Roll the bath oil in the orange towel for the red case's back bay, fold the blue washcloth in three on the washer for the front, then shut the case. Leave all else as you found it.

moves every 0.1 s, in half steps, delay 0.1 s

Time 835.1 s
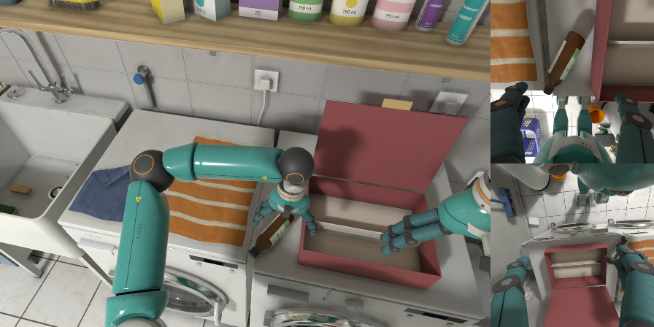C550 R575612302499600500403499524126t500425646i512574647m488574647e611589247 L526674348500600500597500475126t500575645i512426647m488426647e451627352

hold
B500501500
B501504500
B501507500
B502511501
B503514501
B504517501
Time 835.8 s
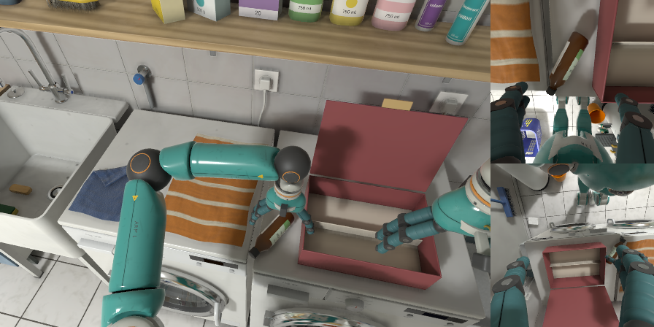C550 R572612303499600500403499524126t500425646i512574647m488574647e609589248 L523674349500600500597500476126t500575645i512426647m488426647e449627353

B504521501
B504524501
B505527501
B506529502
B506531502
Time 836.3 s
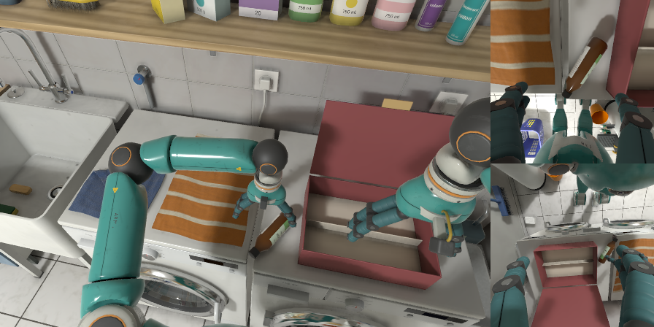C550 R561612308499600501403499523126t500425646i512574647m488574647e598589253 L511674354500600500597500476126t500575645i512426647m488426647e437627358

B506533502
B507535502
B507536502
B507537502
B507538502
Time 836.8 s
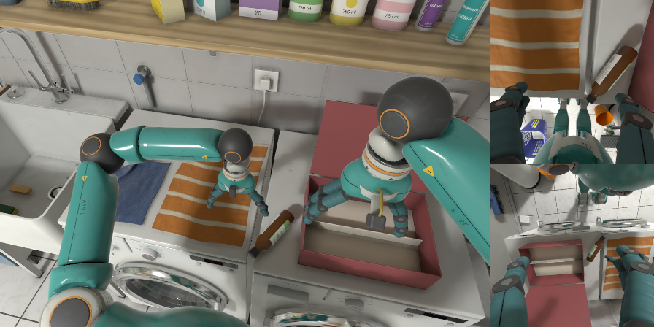C550 R543612316499600500403499523126t500425646i512574647m488574647e581589262 L494674362500600500597500477126t500575645i512426647m488426647e419627366

B508539502
B508538502
B508538502
B507538502
B507537502
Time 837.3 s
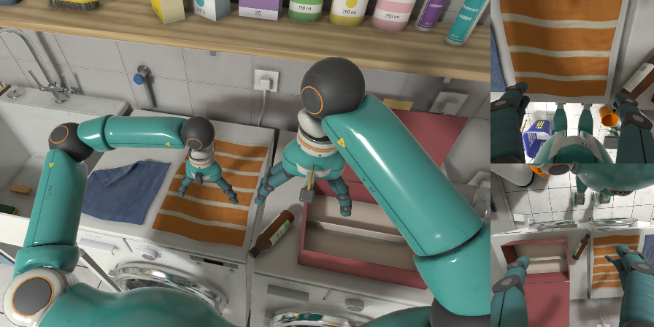C550 R523612326499600500402499522126t500425646i512574647m488574647e561589272 L473674371500600500597500477126t500575645i512426647m488426647e399627374

B507536502
B507534502
B506532501
B505530501
B505528501
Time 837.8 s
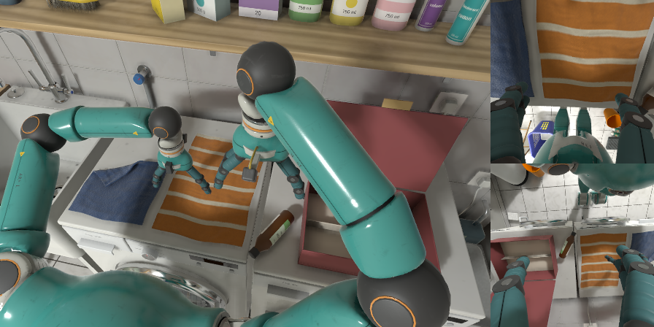C550 R505612334500600500402499521126t500425646i512574647m488574647e543589280 L454674379500600500598499478126t500575645i512426647m488426647e380627381

B505525502
B505522501
B504519501
B503515501
B502512501
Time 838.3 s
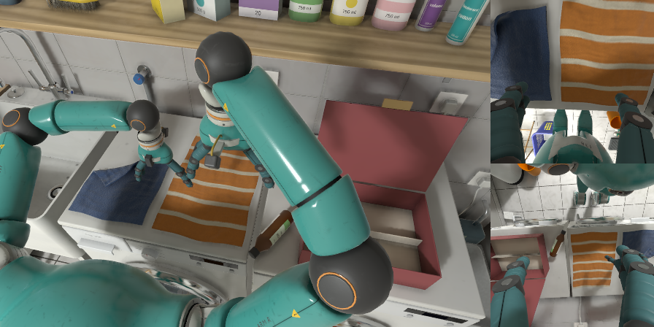C550 R492612340500600500402499521126t500425646i512574647m488574647e531589286 L442674384500600500598499478126t500575645i512426647m488426647e367627387

B502509500
B501505500
hold
hold
hold
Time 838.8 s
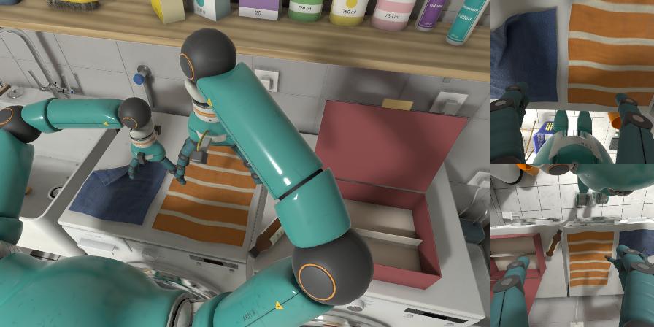C550 R488612342500600500402500521126t500425646i512574647m488574647e527589288 L437674386501600500598499479126t500575645i512426647m488426647e363627388

hold
hold
hold
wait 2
R503500500
R507500499
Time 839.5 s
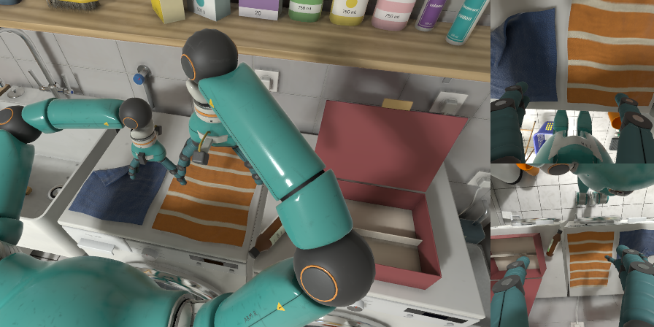C550 R488612341499600500402499521126t500425646i512574647m488574647e527589288 L438674386500600500598500479126t500575645i512426647m488426647e363627388

R513500499503498500500
R521500499504494499500e507504485
R528500497504494499500e507504479
R533500496506494500500e513506476
R540502495506492500500e517510475
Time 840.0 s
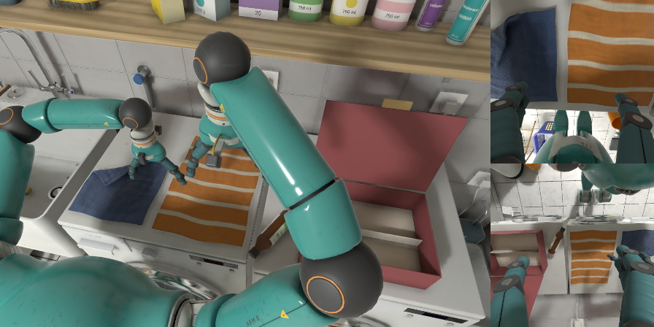C550 R494612341500600503401499517126t500425646i512574647m488574647e529590285 L438674386500600500598499479126t500575645i512426647m488426647e363627388

R547504493506488500500e519514473
R552506493506486500500e521518470
R554508492507486499500e523518469
R558512491507484499500e526522469
R561516491506480500500e529528472
